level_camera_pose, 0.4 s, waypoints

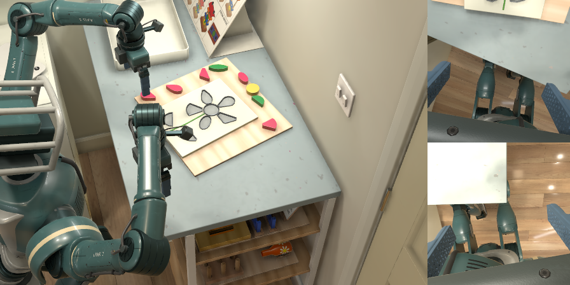R -141 1207 911, 0 100 0, 48 0 -88, 110. L -208 1167 1210, 0 100 0, 48 0 -88, 110. Base. Camera 2321, 0 77 64, 100 0 0
R465802478500600500548500412110 L448792553500600500548500412110 B500500500

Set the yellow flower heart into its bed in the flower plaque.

B509529474
